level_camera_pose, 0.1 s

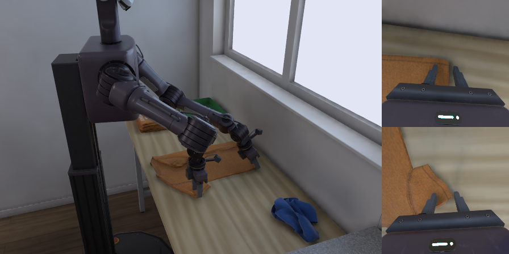R 16 866 1110, 0 100 0, 36 1 -93, 44. L 292 864 1309, 42 89 17, 37 0 -93, 39. Base. Camera 892, -1 45 89, 100 1 0
R504716528500600500536501407044 L573716577542589517537500407039 B500500500

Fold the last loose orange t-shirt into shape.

R504717528
